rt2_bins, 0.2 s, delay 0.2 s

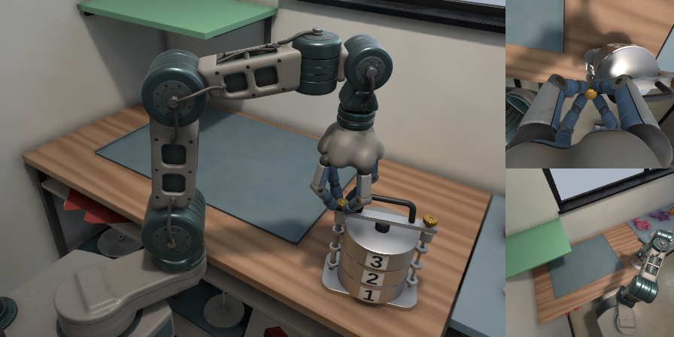R 396 -319 189, 0 -1 -100, -58 -82 0, 18, tips 0 -16 155, 18 0 157, 0 21 156, -19 0 156. Base. Camera -223 -524 667, 70 46 -55, 56 -83 2

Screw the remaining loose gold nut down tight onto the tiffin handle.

0 128 128 128 128 128 186 214 128 126 128 128 128 128 128 129 128 126 128 128 128 128 128
